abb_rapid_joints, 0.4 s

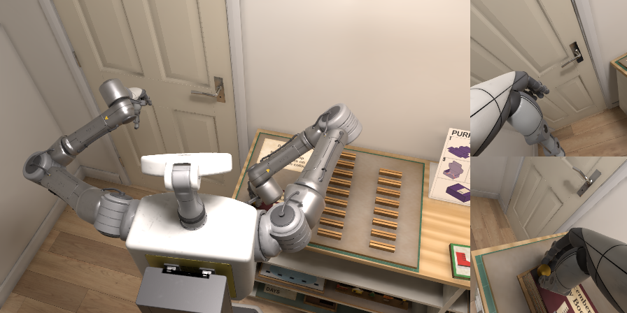R joints 89 41 -118 128 -161 58 -69, 449 -94 93, 0 0 -100, 90 45 0, 18, tips 16 33 134, 26 68 136, 7 67 134, -11 43 69. L joints 39 69 -19 131 60 -94 55, 585 337 397, 0 0 -100, -100 0 0, 104, tips 9 10 133, 25 -112 135, 7 -113 135, -11 -113 131. Torso joints 821. Base. Camera -467 -243 1523, 61 14 -78, 15 -99 -6
T_ROB_R: MoveAbsJ [88.6,40.9,-117.5,127.8,-160.7,58.5,-68.9], vmax, fine, tool0;
T_ROB_R: g_MoveTo 17.9;
T_ROB_R: Set_thumb [15.7,33.2,134.1];
T_ROB_R: Set_index [25.7,68.3,135.7];
T_ROB_R: Set_middle [6.5,66.5,134.1];
T_ROB_R: Set_ring [-10.6,43.3,68.7];
T_ROB_L: MoveAbsJ [39.5,68.5,-18.5,130.6,60.2,-94.0,54.8], vmax, fine, tool0;
T_ROB_L: g_MoveTo 103.7;
T_ROB_L: Set_thumb [8.8,9.9,133.1];
T_ROB_L: Set_index [24.9,-112.5,134.8];
T_ROB_L: Set_middle [6.5,-112.6,135.3];
T_ROB_L: Set_ring [-11.4,-113.2,131.3];
Set_torso [821.4];
Set_base [0.0,0.0,0.0];

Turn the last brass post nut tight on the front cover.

T_ROB_R: MoveAbsJ [81.8,34.0,-107.5,123.4,-144.9,85.0,-48.2], vmax, fine, tool0;
T_ROB_R: g_MoveTo 2.9;
T_ROB_R: Set_thumb [16.7,44.9,131.0];
T_ROB_R: Set_index [24.8,60.0,133.8];
T_ROB_R: Set_middle [6.5,63.7,133.5];
T_ROB_R: Set_ring [-10.6,43.4,63.9];
T_ROB_L: MoveAbsJ [39.3,68.5,-18.6,130.6,59.9,-93.9,54.8], vmax, fine, tool0;
Set_torso [823.0];
Set_base [0.0,0.1,0.0];
